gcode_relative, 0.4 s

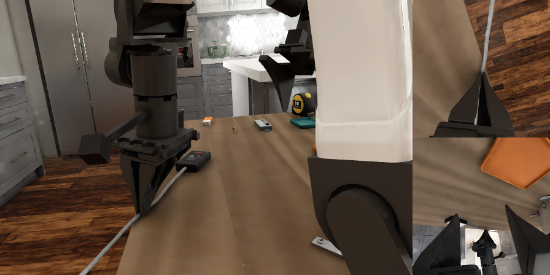R 237 -74 88, 12 45 -88, -97 26 0, 75. L 357 251 14, 10 0 -100, 99 13 10, 4. Camera 72 508 207, 54 -80 -27, -84 -54 -7

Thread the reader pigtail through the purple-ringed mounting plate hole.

T2 G91 G1 X-12.5 Y-19.8 Z18.7 A0.0 B-0.7 C8.5 S0.0
